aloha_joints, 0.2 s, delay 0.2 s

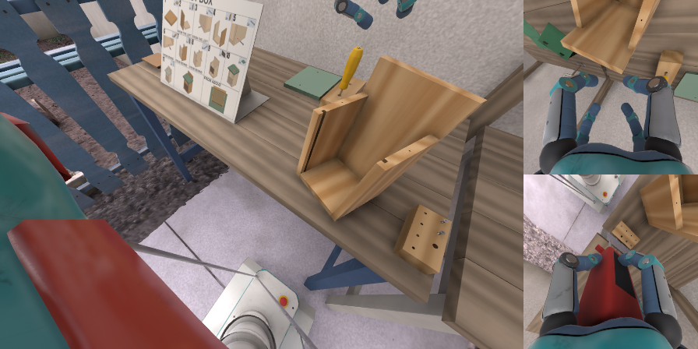R joints 78 61 -69 131 -87 87 -84, 329 -187 1171, -1 2 -100, 99 -17 -1, 34, tips 0 -25 122, 22 0 122, 0 23 122, -26 0 122. L joints 59 48 -52 111 69 -61 12, 493 84 1170, 35 -54 -77, -41 65 -64, 50, tips 0 31 123, 32 0 123, 0 -32 123, -32 0 123. Torso joints 642. Base. Head 35 55. Camera 135 41 1226, 47 33 -82, 57 -82 0
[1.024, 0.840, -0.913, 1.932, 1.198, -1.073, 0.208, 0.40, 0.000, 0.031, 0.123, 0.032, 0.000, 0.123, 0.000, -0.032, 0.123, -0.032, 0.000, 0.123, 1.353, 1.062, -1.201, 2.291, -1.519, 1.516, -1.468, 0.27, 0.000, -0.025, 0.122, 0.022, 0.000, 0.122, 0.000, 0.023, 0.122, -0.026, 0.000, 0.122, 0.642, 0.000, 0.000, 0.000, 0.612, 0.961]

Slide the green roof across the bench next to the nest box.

[1.023, 0.839, -0.911, 1.937, 1.195, -1.076, 0.211, 0.40, 0.000, 0.032, 0.123, 0.032, 0.000, 0.123, 0.000, -0.032, 0.123, -0.032, 0.000, 0.123, 1.355, 1.065, -1.199, 2.297, -1.517, 1.517, -1.464, 0.15, 0.000, 0.015, 0.091, -0.025, 0.000, 0.073, 0.000, -0.025, 0.073, 0.024, 0.000, 0.072, 0.642, -0.001, 0.001, -0.016, 0.612, 0.961]
